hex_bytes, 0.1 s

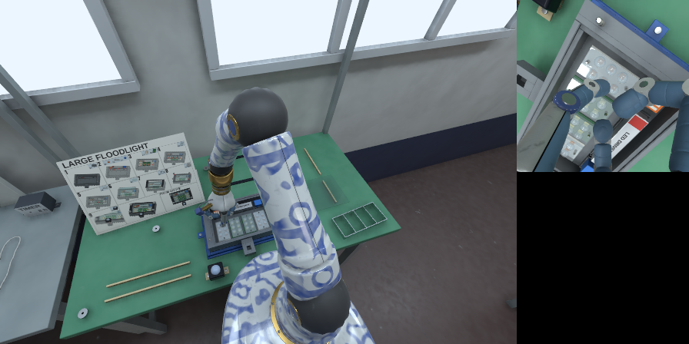R -129 721 361, -7 95 -31, -34 27 90, 9, tips 0 0 147, 16 10 108, -16 9 108. Base. Camera 1605, 0 77 64, 100 0 0

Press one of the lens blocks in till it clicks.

80281283284181F96EEF7800800800800800800800800800800800800
